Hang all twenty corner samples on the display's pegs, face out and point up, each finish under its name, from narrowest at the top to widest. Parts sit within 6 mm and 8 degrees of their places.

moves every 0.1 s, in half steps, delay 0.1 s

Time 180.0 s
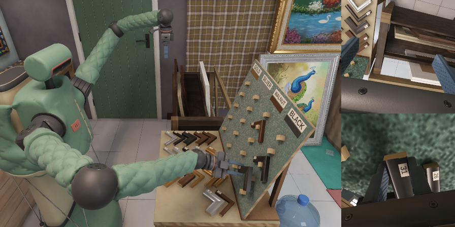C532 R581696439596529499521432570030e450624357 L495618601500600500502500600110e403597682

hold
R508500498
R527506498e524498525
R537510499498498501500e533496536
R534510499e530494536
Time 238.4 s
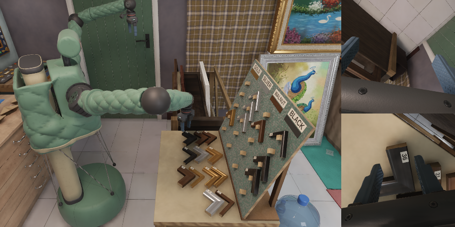C532 R525728560500600500571500570048e486616454 L426618729500600500452500588110e306597754

hold
R499498498
hold
hold
R500530500
R500558500
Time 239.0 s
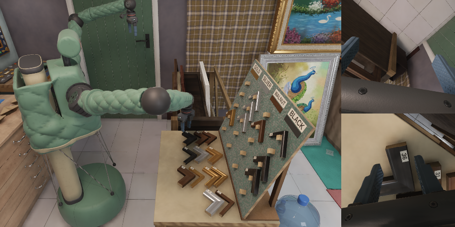C532 R525729560500600500571500570048e486616454 L426618729500600500452500588110e306597754

R500552500500502500500
R499530498
R498512497
hold
hold
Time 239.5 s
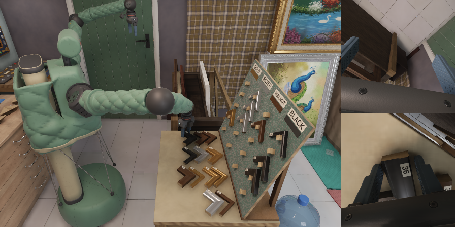C532 R525740559500600500572500570048e489618457 L426618729500600500452500588110e306597754

R498496501
hold
hold
R499498498500500500460
R499498498500500500460
R497496499500500500460
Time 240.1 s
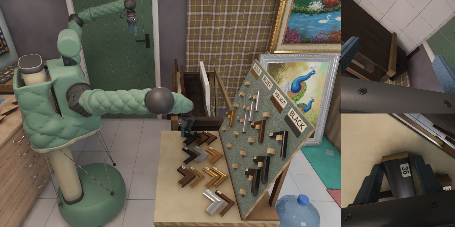C532 R525740560500600500572500570048e489618458 L426618729500600500452500588110e306597754

hold
R499496498500500500490
R499498498500500500490
R500484500501500497490
R500462500500500493500e495492496
R509446479500500484500e478494471
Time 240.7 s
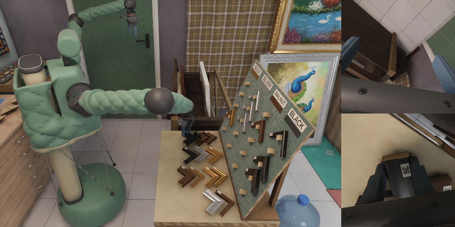C532 R526738560501600500572499570035e488618456 L426618729500600500452500588110e306597754

R524446442499500475500e457506437
R535458413499500470500e441528414
R543472399499500470500e436552405
R543484399499500470500e435570408
R537490412498500473500e440580421
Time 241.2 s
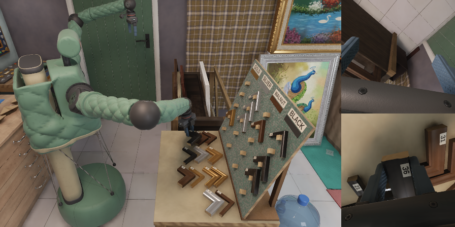C532 R533727543522597500570484570035e474625436 L425618729500600500452500588110e306597754

R531492422498500476500e443596429
R527492431498500480500e448608442
R521494441497502483500e450618450
R519494450498502485500e452626465
R519494452499500487500e453622474
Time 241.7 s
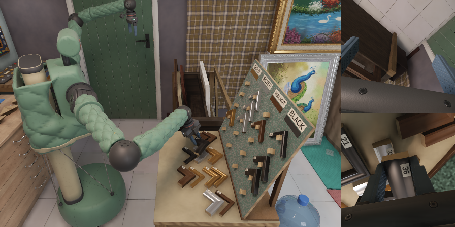C532 R542726522543590500565470570035e453666413 L426618729500600500452500588110e307597754

R521492444500500484500e447606480
R525492428499500478500e433600481
R531490417498500473500e427600487
R537486404499500470500e421600491
R539486396499500470500e419592496
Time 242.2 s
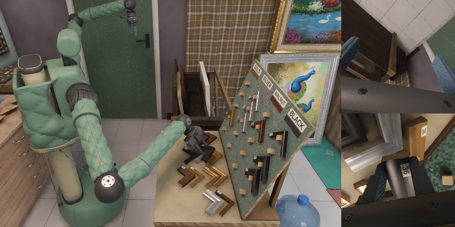C532 R550724503559581500558458570035e432699409 L426618729500600500452500588110e307597754

R540486394498502469500e420580498
R541484395500502468500e429566502
R543484394499500466500e434560506
R542482393499500466500e442552508
R539480396500500468500e452544509
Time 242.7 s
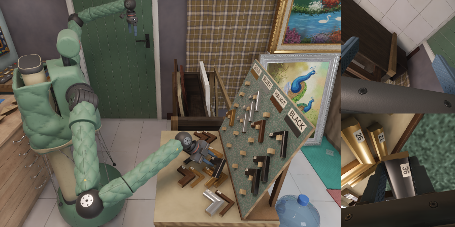C532 R560722476578563499545445570035e414715409 L426618729500600500452500588110e307597754

R539482396500500468500e460540511
R539480396500500468500e470534513
R538480399498500469500e479528512
R535484417498502473500e493522511
R528488444501502481500
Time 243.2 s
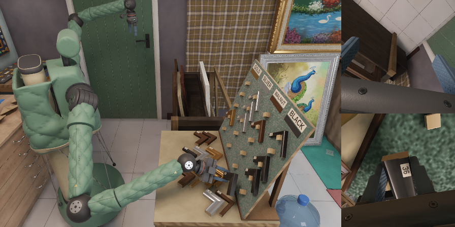C532 R571718447593538499527435571035e403725411 L426618729500600500452500588110e307597754

R516492472500500488500
hold
R498494501
hold
hold
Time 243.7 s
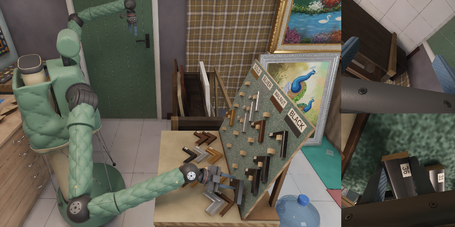C532 R575717439596529499522433571035e402727413 L426618729500600500452500588110e307597754

hold
R498494504
hold
hold
hold
R517500502
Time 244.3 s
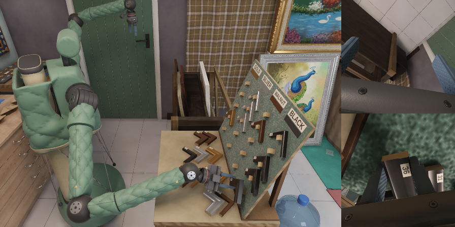C532 R575717439596529499522432571035e403727413 L426618729500600500452500588110e307597754

R535506500
R538508501
R528508500
R516506500501500502500
R504504500
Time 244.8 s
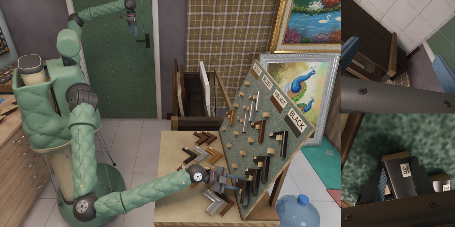C532 R583719439596530499522432570035e410726414 L426618729500600500452500588110e307597754

R498502501
hold
hold
hold
R498496501499500498513
hold
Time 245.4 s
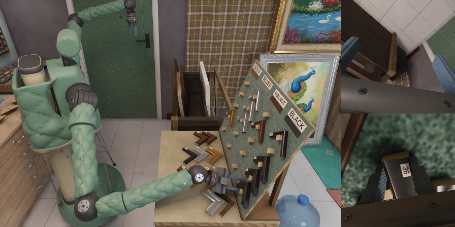C532 R584721439595530499522432570035e410726414 L426618729500600500452500588110e307597754

R498496501500500500500
hold
R484492500499500503500e495488491
R463486501500500507500e479482484
R445486509501500513500e472474479
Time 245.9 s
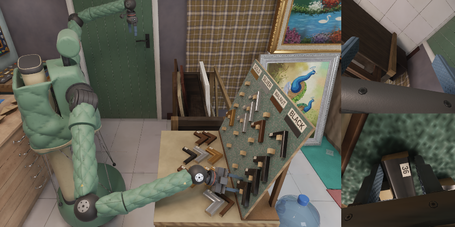C532 R583720439595531499523433571048e409726413 L426618729500600500452500588110e307597754

R433494520502500527500e476460475
R430500531500500535500e487452473
R434506541499500538500e498452476
R436510544500500539500e507456480
R435510547501500541500e513456483
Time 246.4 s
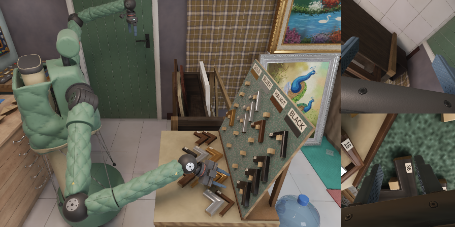C532 R564721447583556499541442570048e403714406 L426618729500600500452500588110e307597754

R435510547502500538500e517458485
R433506548502498538500e521458488
R433506548500498539500e526460489
R432506546500500539500e530462492
R430506547500500539500e534462494
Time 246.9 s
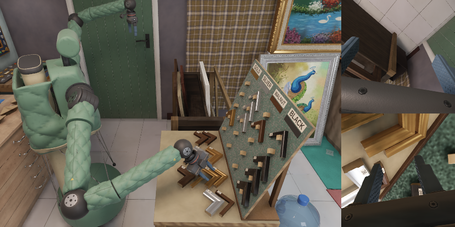C532 R547724460557582500559460570048e407705403 L426618729500600500452500588110e307597754

R432504546500500539500e534462494
R430504547500500539500e537462497
R429504546500500539500e538464498
R430502547500500539500e538466498
R429502546502500538500e541466504
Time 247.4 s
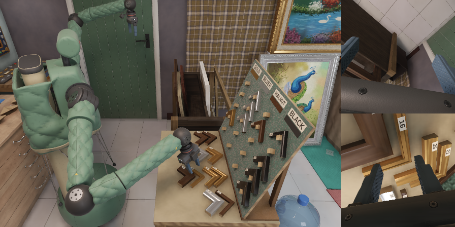C532 R528726472525597499569483570048e414696402 L426618729500600500452500588110e307597754

R438504541502500536500
R454510529500500528500
R472508516501500518500
hold
R497498502
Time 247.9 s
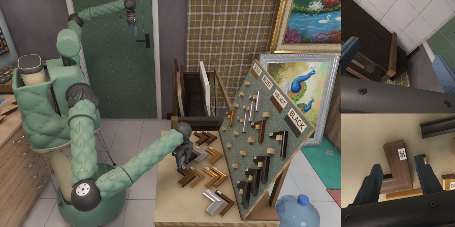C532 R516728480500600500571500570048e419692402 L426618729500600500452500588110e307597754

hold
hold
R498528501
R497558499
R497552499
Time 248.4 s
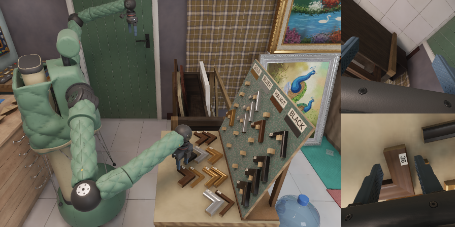C532 R516733481500600500571500570048e419692402 L426618729500600500452500588110e307597754

R497530499e504490500
R497512502e506488499
hold
hold
hold
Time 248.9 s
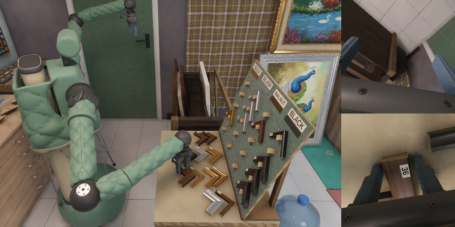C532 R516740481500600500571500570048e418692402 L426618729500600500452500588110e307597754

R497496499500502500460
R497496499500502500460
R498496501500500500460
R498496501
hold
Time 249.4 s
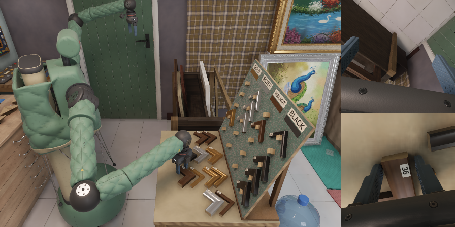C532 R516740480500600500572500570040e418693402 L426618729500600500452500588110e307597754

R497496499499500498490
R498492501499500498490
R498474501500500496490
R503454501499500491500
R519448501500500479500
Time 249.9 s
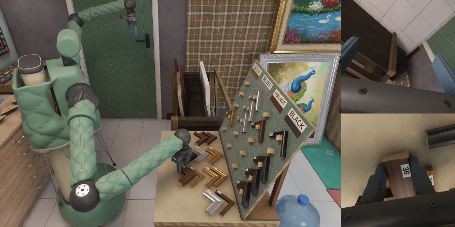C532 R516736480502600500572498570035e417693402 L426618729500600500452500588110e307597754

R539450500499500466500
R553464499498500462500
R562476499500500461500e498504501
R564482500500500461500
R564484500500500461500
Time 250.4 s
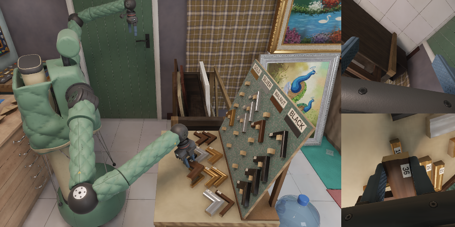C532 R532727480536593500567474570035e415697402 L426618729500600500452500588110e307597754

R566484501500500461500
R564484500498500462500e506504503
R564482500497500460500e506504503
R566482501499500459500e507508505
R563482501500500461500e507512505
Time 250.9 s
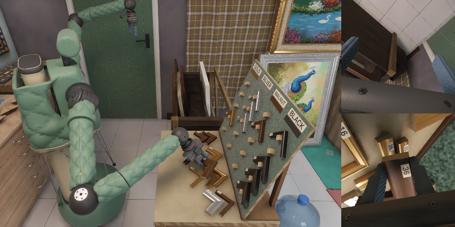C532 R548723480564577499555455570035e415699403 L426618729500600500452500588110e307597754

R563482501500500461500e511514507
R563480501500500461500e512518509
R560478500500500461500e516520512
R560478500500500461500
R557480499498500462500
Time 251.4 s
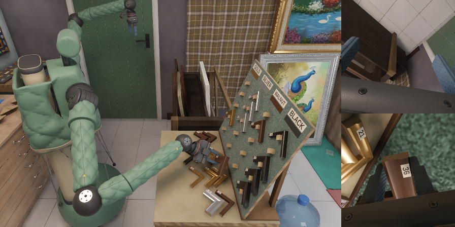C532 R566719480587549499535438570035e417704405 L426618729500600500452500588110e307597754

R546484499498500469500
R533490501500500477500
R515492503
hold
hold
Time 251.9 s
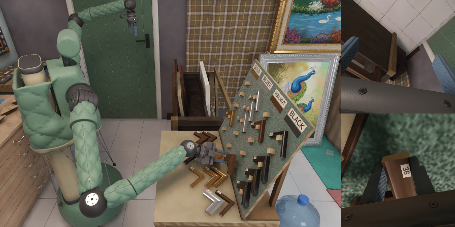C532 R576716480595530499522432570035e420713410 L426618729500600500452500588110e307597754

hold
R497498499499500498500
hold
R507500500e515484498
R525502499499498503500e532472500
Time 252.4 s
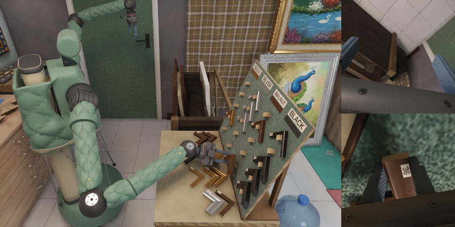C532 R576717480596529499522432570035e419714410 L426618729500600500452500588110e307597754

R535506500e539474503
R535506500e538482506
R523508500e526490506
R509506499e516496504
R498504501
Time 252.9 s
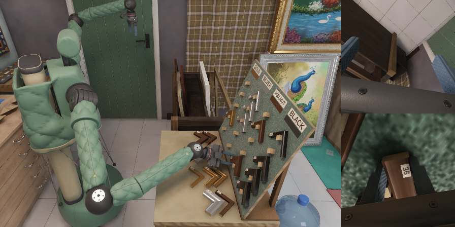C532 R584720479595531499522433571035e426709410 L426618729500600500452500588110e307597754

hold
R498496501
hold
hold
R497496499500500500513
hold
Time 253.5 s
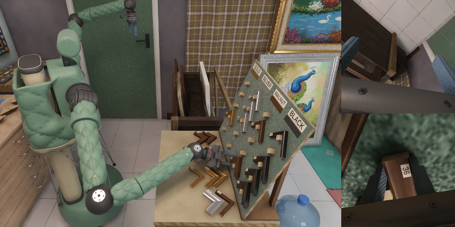C532 R584721479595530499522433571035e427710410 L426618729500600500452500588110e307597754

hold
hold
R487492501498500501500
R466486501499500505500
R450486494502500515500e480472482
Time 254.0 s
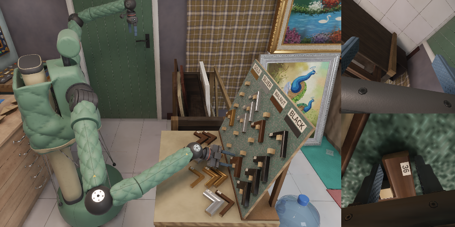C532 R581720479595532499523434571048e424709410 L426618729500600500452500588110e307597754

R446492483502500527500e483450475
R452500473500500535500
R460506463500500539500
R469510458500500539500
R470510457501500537500
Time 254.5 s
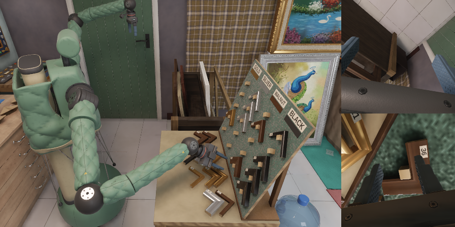C532 R570721473582557500541442571048e420700405 L426618729500600500452500588110e307597754

R467508455501500537500e506468494
R465506456500500539500
R466504457500500539500
R468506456499502538500
R467506455499502538500
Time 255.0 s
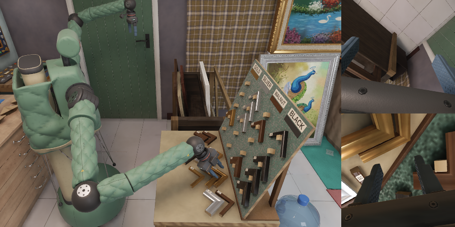C532 R561724459554584500560462570048e420693403 L426618729500600500452500588110e307597754

R464504454502500538500e518492503
R462502455502500538500e520500507
R463500457499502538500e524490505
R463500457499502538500e524476502
R461504458500500539500
